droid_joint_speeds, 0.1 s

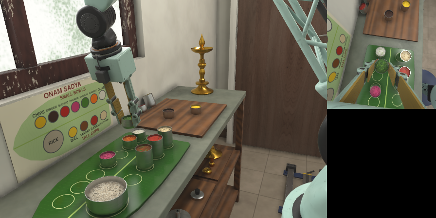R joints 12 28 120 -31 32 104, 649 -225 128, 1 -28 -96, -100 -1 0, 50. Torso joints 27. Base. Camera 147 457 456, 44 -83 -34, -89 -45 -5

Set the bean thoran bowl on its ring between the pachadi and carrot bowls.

[-0.31, 0.20, 0.03, -0.29, -0.04, 0.61, 0.77, 0.000, 0.000, 0.000, 0.00]
